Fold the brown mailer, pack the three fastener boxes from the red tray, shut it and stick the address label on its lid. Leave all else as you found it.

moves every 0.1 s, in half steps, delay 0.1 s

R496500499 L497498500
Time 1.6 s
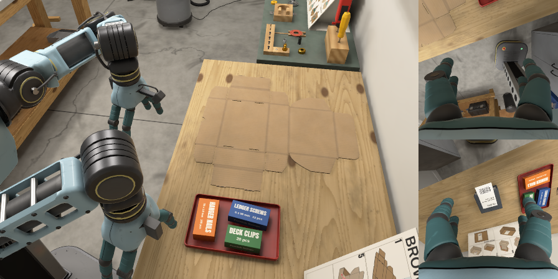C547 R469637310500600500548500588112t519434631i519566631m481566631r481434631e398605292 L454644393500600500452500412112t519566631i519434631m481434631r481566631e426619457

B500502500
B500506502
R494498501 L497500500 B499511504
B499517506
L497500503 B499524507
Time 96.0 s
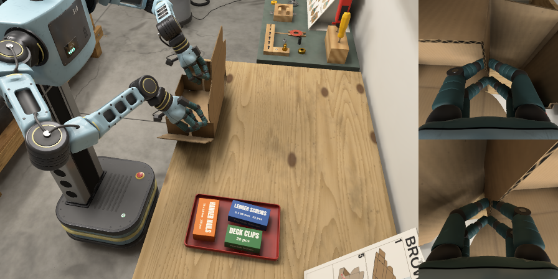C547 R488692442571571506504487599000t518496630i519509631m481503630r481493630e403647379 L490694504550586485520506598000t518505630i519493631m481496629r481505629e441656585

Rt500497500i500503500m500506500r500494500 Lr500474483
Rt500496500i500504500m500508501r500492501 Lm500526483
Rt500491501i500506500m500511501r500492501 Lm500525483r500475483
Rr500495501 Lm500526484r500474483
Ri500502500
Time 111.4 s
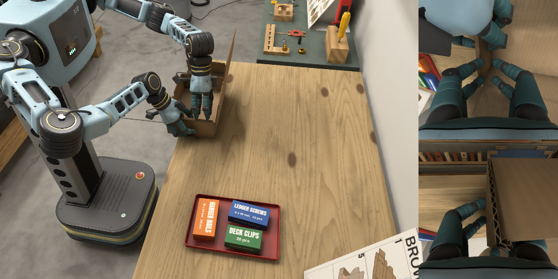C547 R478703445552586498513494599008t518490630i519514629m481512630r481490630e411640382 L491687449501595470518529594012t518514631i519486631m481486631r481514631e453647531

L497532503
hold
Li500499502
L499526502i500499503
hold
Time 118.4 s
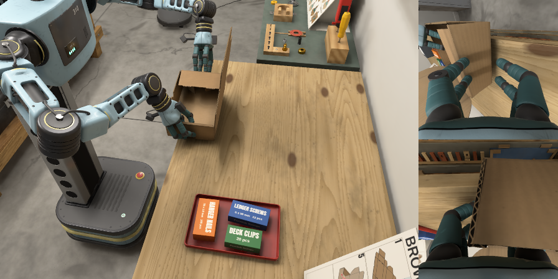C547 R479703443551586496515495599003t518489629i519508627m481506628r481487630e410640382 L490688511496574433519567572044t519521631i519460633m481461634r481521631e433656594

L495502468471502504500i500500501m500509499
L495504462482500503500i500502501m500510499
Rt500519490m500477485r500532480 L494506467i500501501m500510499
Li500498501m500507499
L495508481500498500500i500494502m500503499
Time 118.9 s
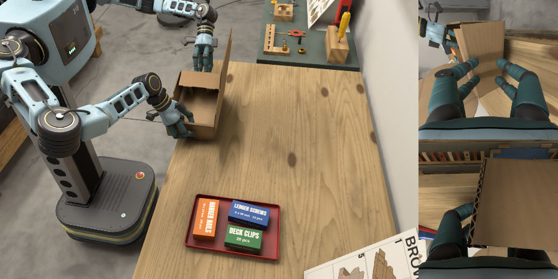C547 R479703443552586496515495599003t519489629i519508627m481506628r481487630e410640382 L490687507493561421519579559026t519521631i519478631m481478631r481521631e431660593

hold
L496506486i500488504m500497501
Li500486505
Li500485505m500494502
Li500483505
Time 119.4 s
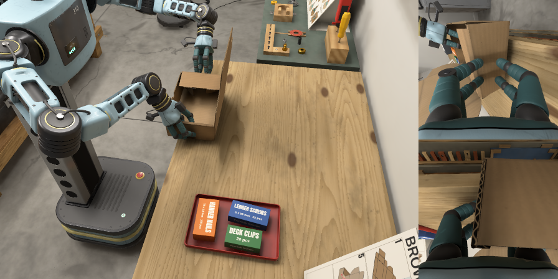C547 R479703443552586496515496599003t519489629i519508627m481506628r481487630e410640382 L490687506493561421519579559020t519521631i519485629m481484629r481521631e431661593

Li500481505m500492503
Li500480505m500491503
Li500479505m500490503
Li500479504
Li500478504m500490502
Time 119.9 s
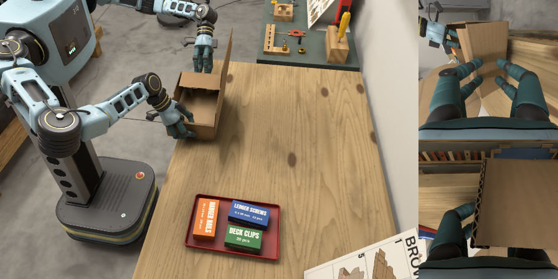C547 R479703443552586496515496599003t519489629i519508627m481506628r481487630e410640382 L490687506493561421519579559022t519521631i519483630m481482631r481521631e431661593

Lm500490502
Li500478504m500490502
Lm500490502
Li500479503
Li500479503
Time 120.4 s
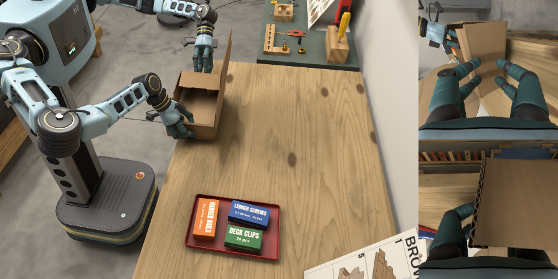C547 R479703443552586496515496599003t519489629i519508627m481506628r481487630e410640382 L490687506493561421519579559025t519521631i519480631m481479631r481521631e431661593

Li500479503
hold
hold
hold
Lm500493502
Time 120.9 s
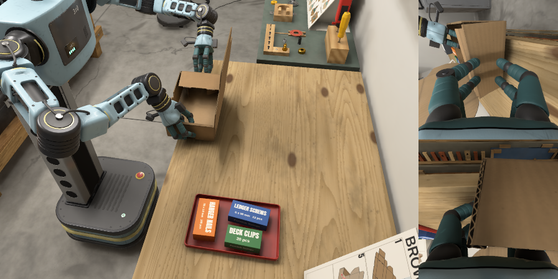C547 R479703443552586496515496599003t519488629i519508627m481506628r481487630e410640382 L490687506493561421519579559026t519521631i519478631m481478631r481521631e431661593

Lm500494502
Li500481503
hold
Lm500495501
Li500482503
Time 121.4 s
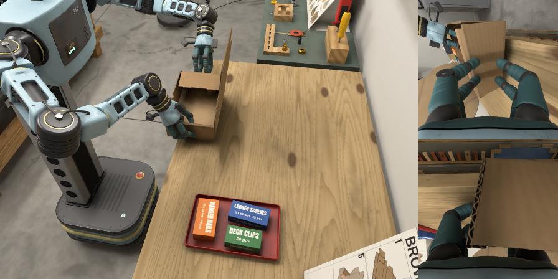C547 R479703442552586496515496599003t519488630i519508627m481506628r481487630e410640382 L490687506493560421519579558026t519521631i519478631m481478632r481521631e431661593

hold
Lm500496501
hold
hold
Lm500497501
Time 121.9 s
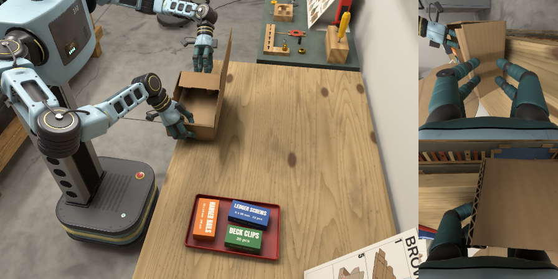C547 R479703442552586496515496599003t519488630i519508627m481506628r481487630e410640382 L490687506493560421519579558026t519521631i519478631m481478631r481521631e431661593

Li500483503
hold
Lm500497501
Lm500497501
Lm500497501
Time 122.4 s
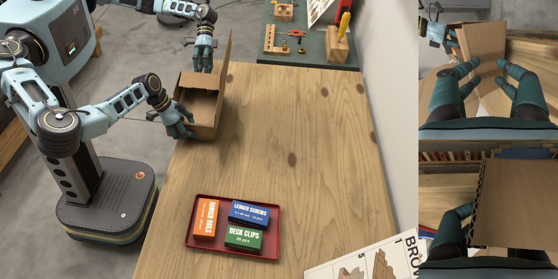C547 R479703442552586496515496599003t519488630i519507627m481506628r481487630e410640382 L490687506493561421519579559026t519521631i519479631m481478631r481521631e431661593

hold
Lm500497501
hold
Lm500497501
hold
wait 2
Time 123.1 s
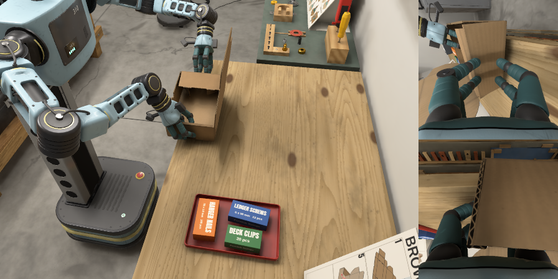C547 R479703443552586496515496599003t519488630i519507627m481506628r481487630e410640382 L489687506493561421519579559025t519521631i519480631m481479631r481521631e431661593

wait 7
Li500481503
hold
hold
hold
Lm500497500
hold
hold
Lm500497501
Li500480504
hold
hold
hold
hold
Li500479503
Lt500502500i500476503m500494501r500503500
L498510493500498500500
L499516504t500502500i500475502m500494501r500502500
L501522511497498500500m500494501
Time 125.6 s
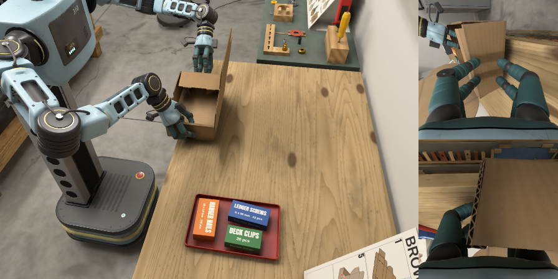C547 R479703443552586496515496599003t519488630i519507627m481506628r481487630e410640382 L490688506492560421519579558028t519522631i519478631m481477631r481523631e431661593

L503524518496498499500t500502500i500476501m500494500r500502500
L504522524494498501500t500503500i500478501m500498500
L505518532492498501500t500502500i500483500m500501499r500502500
L507514536490500502500i500490500m500503499
L506512541490500502500i500498500
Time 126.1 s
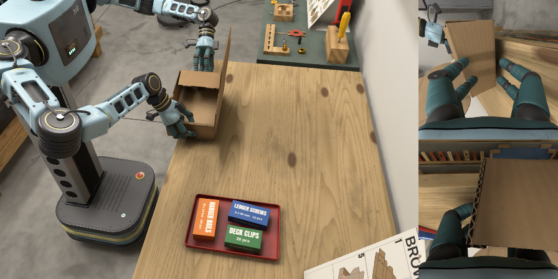C547 R479703443552586497515495599003t519489629i519508627m481507628r481487630e410640382 L490691511492556418518582555052t519525631i519457633m481473631r481525631e429662594

Rm500475483r500530482 L505508532492500501500i500507500
Li500515499
Ri500478487m500473482r500528483 Li500516499
Li500512498
Li500508499
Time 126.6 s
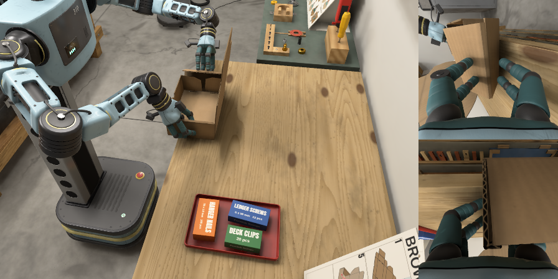C547 R479703444552586497514495599003t518489629i519509628m481508629r481489630e411640382 L491693516491553415518584551040t519525631i519469632m481475631r481525631e427662595

Li500506499
Li500505499
hold
L497498500
Rt500518491i500477486m500472481r500528484 L496498499
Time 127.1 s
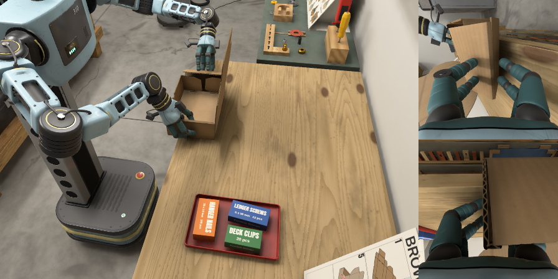C547 R479703444552586497514496599003t518489629i519509628m481508629r481489630e411640382 L491693516491553415518584551034t519525631i519475631m481475631r481525631e427662595

hold
Li500501500
L497500500
Li500500501
hold
hold
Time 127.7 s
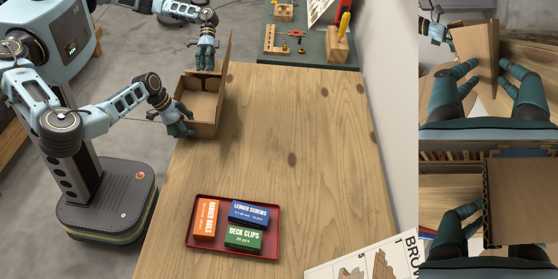C547 R479703444552586496514496599003t518489629i519509628m481508629r481489630e411640382 L491693516491553415518584551033t519525631i519476631m481475631r481525631e426662595

L491498485493500502500i500499500
L486496473487502503500
L483490463
L486484463498500499500
L489478463508498499500
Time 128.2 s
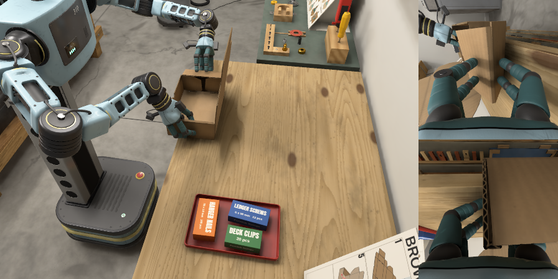C547 R479703444552586496514496599003t518489629i519509628m481508629r481489630e411640382 L490692512490548413517587546034t519525631i519475631m481475631r481525631e426663594

L491478464515498497500
Ri500477485r500527485 L490482461518498497500
L492486462518498497500i500501500
L497494472521498496500t500494499i500509498m500508499r500491498
L502500481525498495500
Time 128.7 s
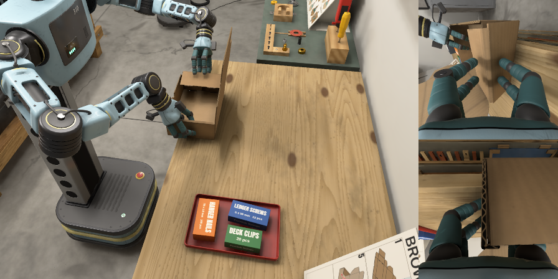C547 R479703444552585496514495599003t518489629i519509627m481508629r481489630e411640382 L488689505492557419518581556034t519525631i519475631m481475631r481526631e429662594

L503508490525498495500t500494499i500508498m500508498r500491498
L501512493525498495500t500495499i500507499m500506499r500493499
L498512493527496496500t500495499
L495508493531496494500i500507498
L495508491536496493500i500507498m500502500
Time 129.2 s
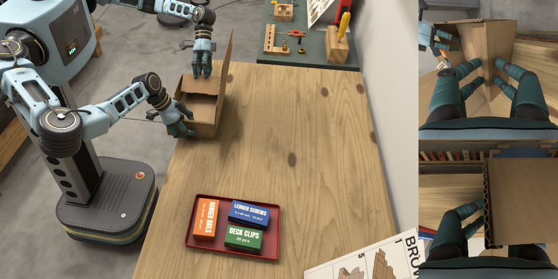C547 R479703444552585496514495599003t518489629i519509628m481508629r481489630e411640382 L489691503496571430519569570020t519518630i519482630m481484629r481517630e433659592

L494510488540496492500m500503499r500498500
L496514486546496491500i500505499
Rt500517492i500476484m500472480 L494518485549496491500i500505499
L494522485552494491500
L494524488550494492500
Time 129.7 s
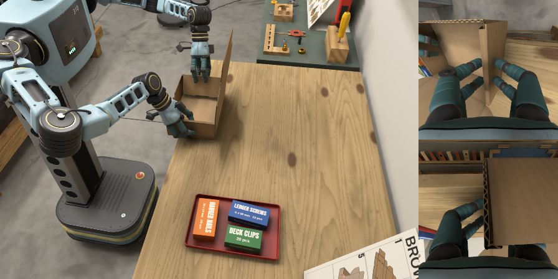C547 R479703444552585496514496599003t518489629i519508627m481508629r481489630e411640382 L488693502502589454520544587017t519517630i519484630m481486629r481517630e439656587

L493528489545494493500t500498500m500503499r500496499
L495534491539496493500t500497499i500505498m500504498r500494498
L495536491536496493500i500504499m500503499
L495534491535498495500t500498500i500501500m500501500r500496499
L496524492527498496500
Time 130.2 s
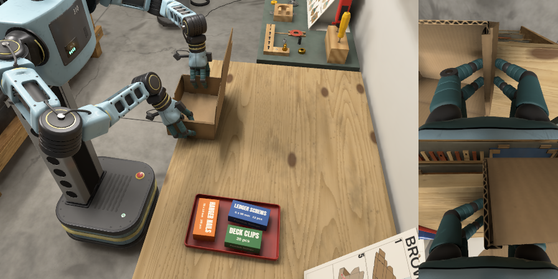C547 R479703444552585496514496599003t518489629i519508627m481508629r481489630e411640382 L488699501508598483518516597014t519517629i519487629m481487628r481517630e446655577

Lt500496499i500502499m500503499r500494498
L497506497t500491497i500509496m500509496r500487495
L496502502i500510496m500510496r500486495
L497500503t500489497i500511496m500511496r500484495
L497498503t500489496i500509497m500510496r500484494
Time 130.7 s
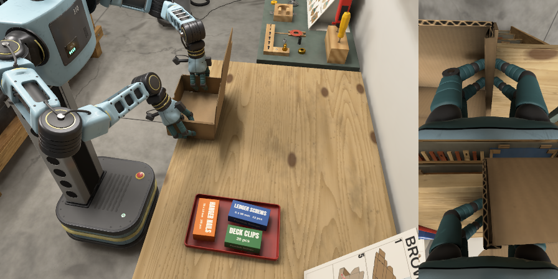C547 R479703444552586496514496599003t518489629i519508627m481508629r481489630e411640382 L488701502509599492517506598006t519514629i519492627m481492627r481514629e448655573

L499498504t500489496i500509496m500511495r500484493
L499500504i500511495m500513494r500483493
L499500504t500489496i500513494m500514493r500483492
Li500515493m500516492r500482492
Lt500488495i500516492m500517491r500481491
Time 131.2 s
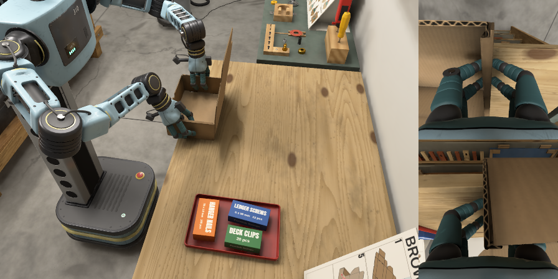C547 R479703444552585496514495599003t518489629i519508627m481508629r481489630e411640382 L488701502509599492517506598004t519512629i519492628m481491627r481511629e447655574

Lt500488494i500517491m500518490r500480490
Lt500487494i500518490m500520489r500479489
Ri500476483m500471479r499526486 Lt500487493i500520489m500521488r500478488
hold
Lt500485492i500522487m500523486r500476486
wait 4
L497500503m500524485r500475486
hold
hold
hold
L499502502511500499500t500489495i500518490m500519489r500481490
L498504499521498496500t500492497i500514493m500515492r500485493
L498506499527498496500t500494498i500511495m500512494r500488495
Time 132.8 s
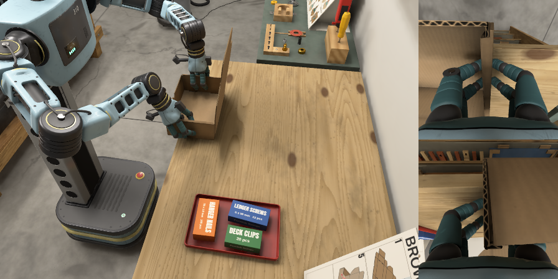C547 R479703444552585497514495599003t518489629i519508627m481508629r481489630e411640382 L488701503510599494517504598004t519511629i519492628m481491627r481511629e447655574

L498506499527498496500t500495498i500508496m500510495r500490495
L500506500518498497500t500495498i500506497m500508496r500491496
Rt501516493i499475483 Lt500496498i500505498m500507497
Li500504499m500506498r500492497
L499504502503500500500i500503499m500505498
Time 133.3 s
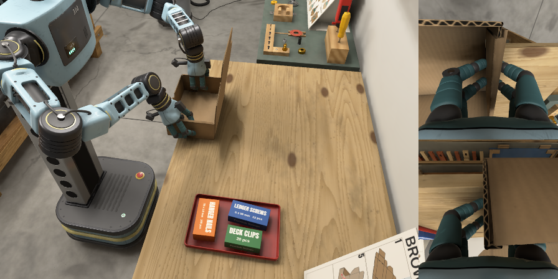C547 R479703444552585497514495599003t519489629i519508627m481508629r481489630e411640382 L488701502512599508516490598005t519512629i519492628m481492627r481512629e450654568

Lt500497499r500493497
Li500503499
hold
L499504502497500495500t500498499i500501500m500503499r500495498
L497506503490502484500t500499500i500500501m500502500r500497499
L496506505485504475500m500501500
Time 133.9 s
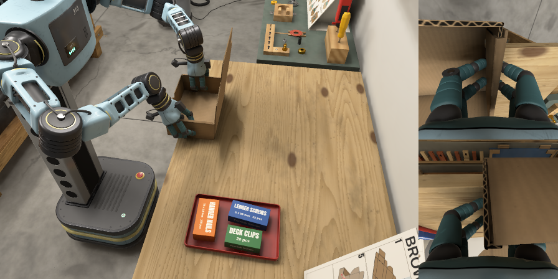C547 R479703444552585497514495599003t519489629i519508627m481508629r481489630e411640382 L488701502513599508516490598006t519513629i519491628m481491627r481512629e450654568

L495506503480504468500t500500501i500500501r500498499
L495504503479504465500r500499500
L493504502478504464500m500502500
Ri499475482m500471478r499525487 L493504502478506464500t500500499i500502499m500500501r500498499
L493502502478506464500t500497499i500504499m500502501r500495499
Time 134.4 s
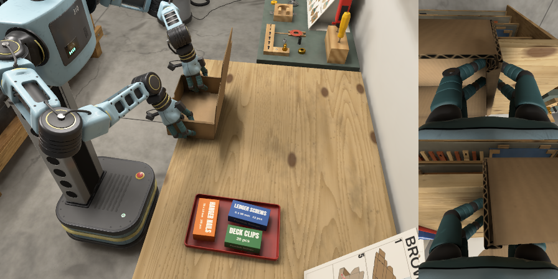C547 R479703444552585497514495599003t519489629i519508627m481508629r481489630e411640382 L488702503533594496517498599008t519513630i519489630m481490628r481513629e445656577

L493502502483506470500m500503500
hold
hold
L497500500497500497500
hold
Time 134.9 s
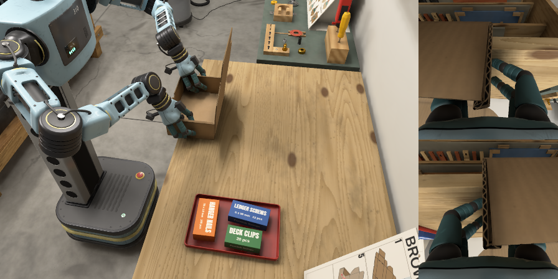C547 R479703444552585496514496599003t519489629i519508627m481508628r481489630e411640382 L488702503549586485520505598006t519512630i519490630m481489630r481512630e440657585

hold
Rt500513495i500480487m500477485r500520491 L498500499
Rt500504499i500493497m500491496r500507498
Rt500499500i500501500m500501500r500499500
Rt500497500i500503500m500503500r500497500
Rt500496500i500503500m500503500r500496500
hold
